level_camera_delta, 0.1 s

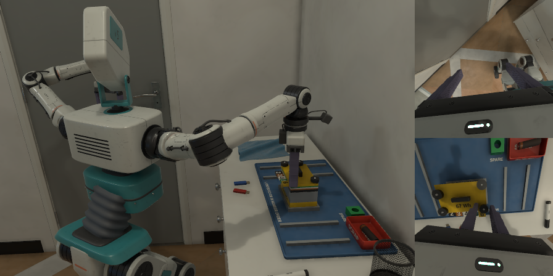R 233 498 884, 0 100 0, -22 0 -98, 34. L -487 453 1522, 0 100 0, 86 0 -52, 128. Base. Camera 610, -2 37 93, 100 6 0

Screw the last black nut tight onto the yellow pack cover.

R500500500500465500500 L500500500 B500500500
